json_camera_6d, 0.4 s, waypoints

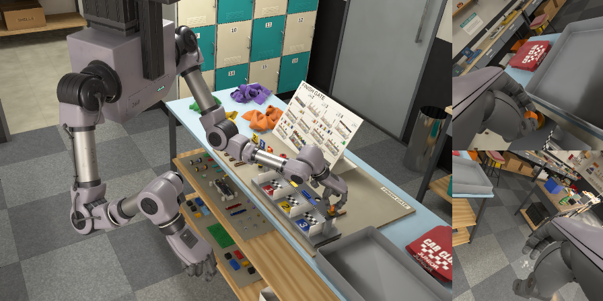R -74 300 1110, -5 82 57, 86 32 -40, 43, tips 15 18 124, 23 76 125, 5 76 125, -11 40 65, -27 38 59. L 374 197 1550, -2 83 55, -100 -3 -1, 7, tips 15 -35 124, 21 -58 124, 5 -56 124, -12 -43 56, -28 -40 51. Base. Camera 1203, 4 -82 -57
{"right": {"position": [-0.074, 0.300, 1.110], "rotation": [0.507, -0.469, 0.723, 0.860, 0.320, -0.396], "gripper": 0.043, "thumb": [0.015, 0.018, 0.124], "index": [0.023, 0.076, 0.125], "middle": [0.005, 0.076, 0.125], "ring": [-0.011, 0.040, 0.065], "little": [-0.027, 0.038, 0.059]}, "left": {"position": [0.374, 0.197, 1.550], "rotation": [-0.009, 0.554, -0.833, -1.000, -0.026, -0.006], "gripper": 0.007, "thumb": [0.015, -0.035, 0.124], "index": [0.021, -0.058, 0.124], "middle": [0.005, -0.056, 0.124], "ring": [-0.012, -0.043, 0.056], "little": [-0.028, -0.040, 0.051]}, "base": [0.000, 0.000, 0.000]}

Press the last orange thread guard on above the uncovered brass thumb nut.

{"right": {"position": [-0.074, 0.300, 1.110], "rotation": [0.507, -0.469, 0.723, 0.860, 0.321, -0.396], "gripper": 0.042, "thumb": [0.015, 0.018, 0.124], "index": [0.023, 0.076, 0.125], "middle": [0.005, 0.076, 0.125], "ring": [-0.012, 0.040, 0.065], "little": [-0.027, 0.038, 0.059]}, "left": {"position": [0.372, 0.205, 1.556], "rotation": [-0.009, 0.554, -0.833, -1.000, -0.028, -0.008], "gripper": 0.000, "thumb": [0.020, -0.069, 0.106], "index": [0.020, -0.039, 0.116], "middle": [0.005, -0.040, 0.116], "ring": [-0.012, -0.043, 0.056], "little": [-0.027, -0.040, 0.051]}, "base": [0.000, 0.000, 0.000]}
